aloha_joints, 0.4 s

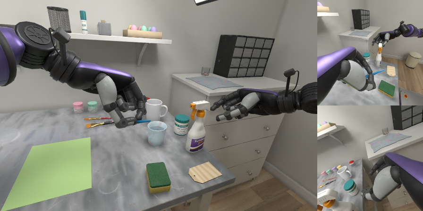R joints 23 53 -32 128 23 -49 105, 741 -244 133, 35 75 -57, 90 -43 -1, 49, tips 26 30 218, 26 133 219, 11 76 130, -17 70 116, -38 68 105. L joints 74 50 -72 98 118 -59 -8, 672 168 178, -44 -38 -81, -59 81 -6, 0, tips 29 -68 196, 32 -94 198, 11 -79 112, -18 -75 100, -38 -73 91. Torso joints 405. Camera 235 287 435, 84 -37 -39, -38 -92 6
[1.300, 0.881, -1.250, 1.717, 2.056, -1.024, -0.132, 0.00, 0.029, -0.068, 0.196, 0.032, -0.094, 0.198, 0.011, -0.079, 0.112, -0.018, -0.075, 0.100, -0.038, -0.073, 0.091, 0.395, 0.931, -0.557, 2.242, 0.401, -0.858, 1.830, 0.29, 0.026, 0.030, 0.218, 0.026, 0.133, 0.219, 0.011, 0.076, 0.130, -0.017, 0.070, 0.116, -0.038, 0.068, 0.105, 0.405]

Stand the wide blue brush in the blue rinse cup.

[1.276, 0.812, -1.214, 1.621, 2.166, -0.979, 0.024, 0.00, 0.029, -0.072, 0.194, 0.033, -0.090, 0.196, 0.011, -0.079, 0.112, -0.018, -0.075, 0.100, -0.037, -0.073, 0.091, 0.395, 0.931, -0.558, 2.240, 0.403, -0.856, 1.829, 0.29, 0.027, 0.030, 0.218, 0.026, 0.133, 0.219, 0.011, 0.076, 0.130, -0.017, 0.070, 0.116, -0.037, 0.068, 0.105, 0.405]
